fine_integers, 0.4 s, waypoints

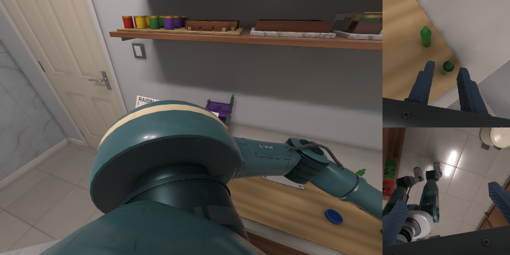R 284 -305 478, 0 0 -100, 0 -100 0, 110. L 656 44 97, 62 14 -77, 23 -97 0, 32. Base. Head 77 38. Camera 49 84 588, 18 77 -62, 97 -22 0
28442,-30491,47763,31412,-22,6,11000,65552,4377,9736,-28695,-3340,-10305,3182,0,0,0,13456,6637

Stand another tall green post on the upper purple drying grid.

28433,-30448,47777,31419,-19,5,11000,65684,3943,9688,-28735,-3222,-10332,3182,-1,3,0,13443,6636
